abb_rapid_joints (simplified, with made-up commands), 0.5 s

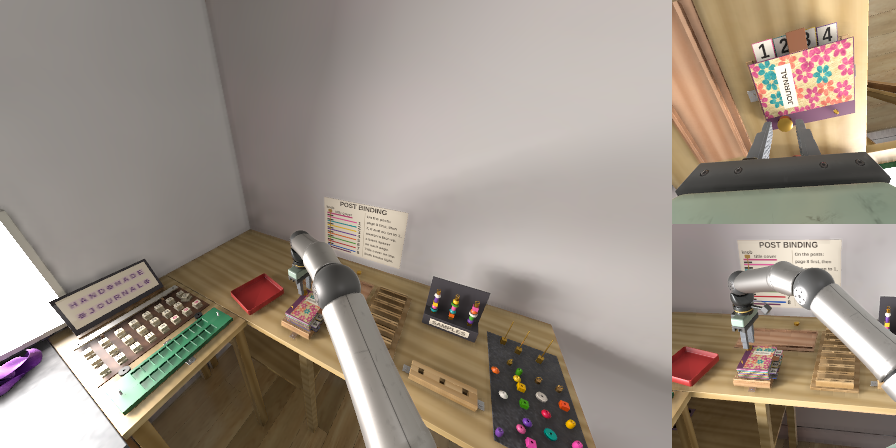R joints -16 60 -3 50 2 70 148, 715 178 95, 0 0 -100, -72 70 0, 33. Torso joints 475. Base. Camera 23 139 736, 88 -11 -46, -12 -99 0
MoveAbsJ [-16.0,59.6,-2.8,50.4,2.3,70.0,148.1], v10, fine, tool0;
g_MoveTo 33.1;
Set_torso [474.8];
Set_base [0.0,0.0,0.0];

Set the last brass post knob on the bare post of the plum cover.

MoveAbsJ [-14.4,60.2,-2.0,46.1,-1.7,72.7,133.9], v80, fine, tool0;
g_MoveTo 38.2;
Set_base [-0.1,0.1,0.0];
